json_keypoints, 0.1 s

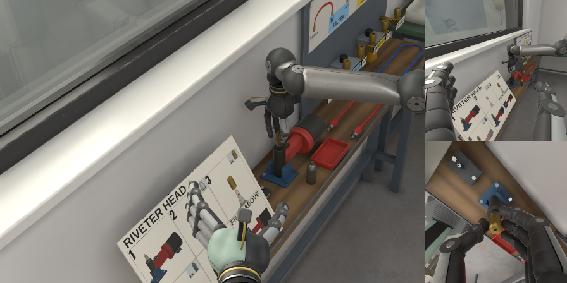R 599 -258 156, 0 0 -100, 61 -79 0, 17, tips 0 -19 145, 23 14 146, 0 15 147, -23 13 147. L 465 334 484, 41 -91 -7, -90 -39 -21, 126, tips 0 76 145, 23 -74 147, 0 -74 147, -23 -74 147. Base. Camera 190 906 1127, 37 -69 -62, -91 -42 -8
{"right": {"points": [598.4, -257.6, 276.4, 587.6, -243.1, 156.4, 610.4, -272.3, 156.5], "thumb": [0.0, -19.2, 145.0], "index": [23.0, 13.8, 146.3], "middle": [0.0, 15.5, 147.0], "ring": [-23.0, 13.2, 146.5]}, "left": {"points": [415.3, 443.1, 492.4, 399.1, 305.6, 468.6, 530.1, 362.4, 499.6], "thumb": [0.0, 75.7, 144.9], "index": [23.0, -74.1, 146.5], "middle": [0.0, -74.1, 146.5], "ring": [-23.0, -74.1, 146.5]}, "base": [0.0, 0.0, 0.000]}

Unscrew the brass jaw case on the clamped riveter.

{"right": {"points": [598.4, -257.3, 276.7, 590.5, -251.6, 156.6, 607.2, -263.0, 156.7], "thumb": [0.0, 3.8, 134.0], "index": [23.0, 4.8, 142.3], "middle": [0.0, 2.5, 142.0], "ring": [-23.0, 3.2, 141.5]}, "left": {"points": [415.5, 443.3, 492.3, 399.2, 305.8, 468.4, 530.2, 362.6, 499.5]}, "base": [0.0, 0.1, 0.000]}
